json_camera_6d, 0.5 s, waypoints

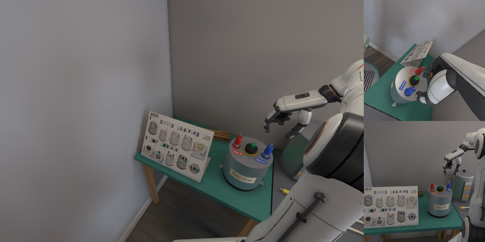R 407 45 616, -2 79 61, -89 -29 36, 34, tips 21 28 176, 22 105 178, 9 61 105, -14 57 94, -30 55 85. Base. Camera 787, 0 -79 -61
{"arm": {"position": [0.407, 0.045, 0.616], "rotation": [-0.459, 0.536, -0.709, -0.888, -0.291, 0.355], "gripper": 0.034, "thumb": [0.021, 0.028, 0.176], "index": [0.022, 0.105, 0.178], "middle": [0.009, 0.061, 0.105], "ring": [-0.014, 0.057, 0.094], "little": [-0.030, 0.055, 0.085]}, "base": [0.000, 0.000, 0.000]}

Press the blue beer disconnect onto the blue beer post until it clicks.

{"arm": {"position": [0.407, 0.044, 0.616], "rotation": [-0.459, 0.530, -0.713, -0.888, -0.292, 0.354], "gripper": 0.034, "thumb": [0.022, 0.027, 0.176], "index": [0.022, 0.105, 0.178], "middle": [0.009, 0.061, 0.106], "ring": [-0.014, 0.057, 0.094], "little": [-0.030, 0.056, 0.084]}, "base": [0.000, 0.000, 0.000]}
